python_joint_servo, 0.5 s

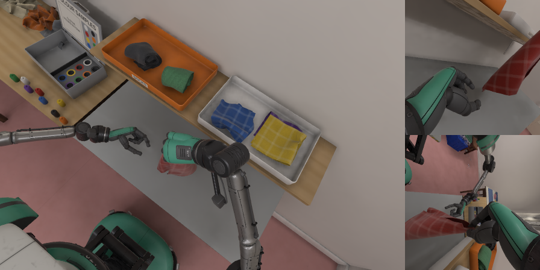R joints 95 30 -52 90 111 -86 -77, 493 -4 397, 44 33 -84, -64 76 -3, 0, tips 14 39 125, 17 52 126, 6 45 63, -10 43 56, -22 42 51. L joints 51 79 -68 114 160 -16 -25, 478 156 142, -4 -88 -46, -99 9 -9, 16, tips 15 -25 124, 15 -69 125, 6 -44 74, -10 -40 66, -22 -39 60. Torso joints 221. Base. Camera 322 -132 978, 38 15 -91, 58 -81 11
right.servo_j([1.660, 0.532, -0.903, 1.578, 1.945, -1.500, -1.339])
right.gripper.move(0.000)
right.move_thumb(0.014, 0.039, 0.125)
right.move_index(0.017, 0.052, 0.126)
right.move_middle(0.006, 0.045, 0.063)
right.move_ring(-0.010, 0.043, 0.056)
right.move_little(-0.022, 0.042, 0.051)
left.servo_j([0.899, 1.379, -1.184, 1.988, 2.790, -0.281, -0.440])
left.gripper.move(0.016)
left.move_thumb(0.015, -0.025, 0.124)
left.move_index(0.015, -0.069, 0.125)
left.move_middle(0.006, -0.044, 0.074)
left.move_ring(-0.010, -0.040, 0.066)
left.move_little(-0.022, -0.039, 0.060)
torso.move(0.221)
base.move(0.000, 0.000, 0.000)

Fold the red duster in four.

right.servo_j([1.609, 0.625, -0.889, 1.725, 1.842, -1.300, -1.010])
right.move_thumb(0.019, 0.070, 0.111)
right.move_index(0.023, 0.022, 0.110)
right.move_ring(-0.011, 0.042, 0.056)
left.move_ring(-0.010, -0.041, 0.066)
left.move_little(-0.021, -0.039, 0.059)
